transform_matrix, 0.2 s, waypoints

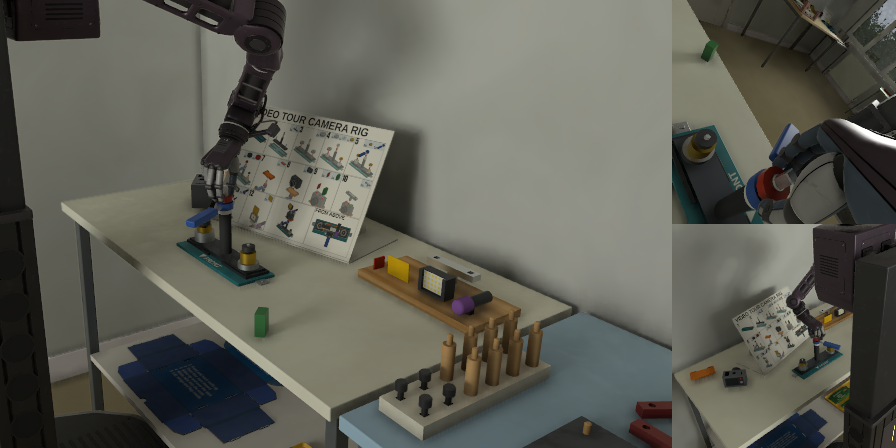R 334 -128 149, -1 0 -100, -91 -41 1, 28, tips 13 18 105, 20 59 106, 5 59 105, -8 34 55, -18 33 50. Base. Camera -425 -1440 636, 59 73 -34, 78 -62 3
matrix: 0.412 -0.911 -0.008 0.334 -0.911 -0.412 0.001 -0.128 -0.004 0.006 -1.000 0.149; gripper: 0.028; thumb: 0.013 0.018 0.105; index: 0.020 0.059 0.106; middle: 0.005 0.059 0.105; ring: -0.008 0.034 0.055; little: -0.018 0.033 0.050
base: 0.000 0.000 0.000

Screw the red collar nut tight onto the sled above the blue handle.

matrix: 0.439 -0.899 -0.005 0.334 -0.899 -0.439 -0.005 -0.128 0.003 0.006 -1.000 0.150; gripper: 0.023; thumb: 0.012 0.020 0.105; index: 0.020 0.058 0.106; middle: 0.005 0.055 0.105; little: -0.018 0.033 0.049
